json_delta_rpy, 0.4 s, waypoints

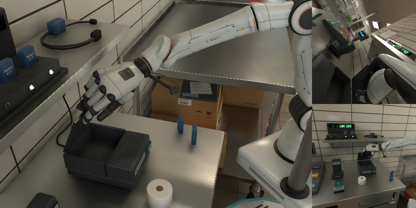R 293 687 1087, 24 60 -77, -50 75 43, 30, tips 21 31 176, 22 102 178, 9 62 105, -14 57 93, -31 56 85. Camera -429 867 1615, 73 -39 -55, -47 -88 0

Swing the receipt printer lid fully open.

{"arm": {"position": {"x": 31.0, "y": 34.0, "z": 7.8}, "rotation": {"roll": 5.3, "pitch": 11.1, "yaw": -3.9}, "thumb": {"thumb_x": -0.4, "thumb_y": 0.2, "thumb_z": 0.0}, "index": {"index_x": 0.0, "index_y": 0.0, "index_z": -1.0}, "middle": {"middle_x": -0.1, "middle_y": 0.5, "middle_z": -0.3}, "ring": {"ring_x": -0.3, "ring_y": 0.2, "ring_z": -0.6}, "little": {"little_x": 0.3, "little_y": 0.6, "little_z": -0.8}}}
